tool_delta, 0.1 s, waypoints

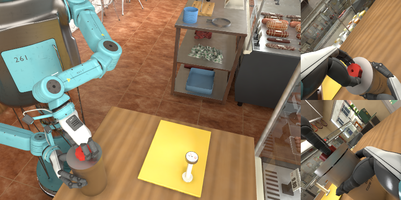R -215 683 423, 100 3 2, 2 0 -100, 96, tips 15 -11 123, 21 105 124, 4 103 125. L -207 596 420, 0 100 0, -82 0 57, 43, tips 14 -14 124, 24 -71 125, 6 -72 125. Base. Camera 799, 0 67 75, 100 -1 0

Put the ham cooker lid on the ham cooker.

R501500500500499500489t501529504i499482504m500485500 L500500512500500500485t501472494i498514496m500515495 B500500500
